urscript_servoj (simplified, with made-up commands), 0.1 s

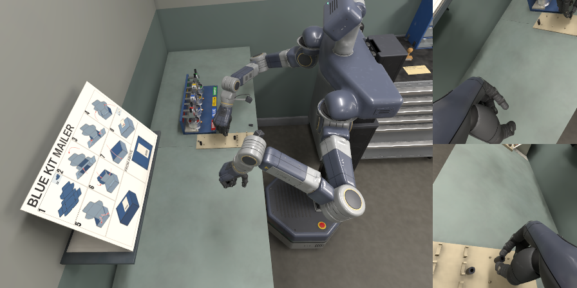R joints 35 61 -80 96 68 -65 -11, 473 -19 76, 0 0 -100, 43 90 0, 2, tips 15 34 124, 16 58 125, 7 44 67, -9 41 60, -21 40 54. L joints 78 87 -63 96 92 -96 -7, 419 373 241, -24 11 -96, -88 40 26, 12, tips 15 -27 124, 15 -65 125, 7 -43 74, -10 -40 66, -22 -39 60. Torso joints 591. Base. Camera 410 880 1074, 8 -64 -77, -100 -2 -9
right: servoj([0.6185, 1.0708, -1.3950, 1.6709, 1.1913, -1.1351, -0.1862])
right: rq_move(249)
right: set_thumb([0.015, 0.034, 0.124])
right: set_index([0.016, 0.058, 0.125])
right: set_middle([0.007, 0.044, 0.067])
right: set_ring([-0.009, 0.041, 0.060])
right: set_little([-0.021, 0.040, 0.054])
left: servoj([1.3651, 1.5116, -1.0977, 1.6810, 1.6105, -1.6688, -0.1153])
left: rq_move(223)
left: set_thumb([0.015, -0.027, 0.124])
left: set_index([0.015, -0.065, 0.125])
left: set_middle([0.007, -0.043, 0.074])
left: set_ring([-0.010, -0.040, 0.066])
left: set_little([-0.022, -0.039, 0.060])
set_torso([0.591])
set_base([0.000, 0.000, 0.0000])

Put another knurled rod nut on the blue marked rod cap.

right: servoj([0.6640, 1.1443, -1.3204, 1.6194, 1.2942, -1.1905, -0.2492])
right: rq_move(255)
right: set_thumb([0.016, 0.040, 0.122])
right: set_index([0.017, 0.052, 0.123])
right: set_ring([-0.010, 0.041, 0.060])
left: rq_move(224)
left: set_index([0.015, -0.066, 0.125])
left: set_middle([0.006, -0.043, 0.074])
left: set_little([-0.021, -0.039, 0.060])
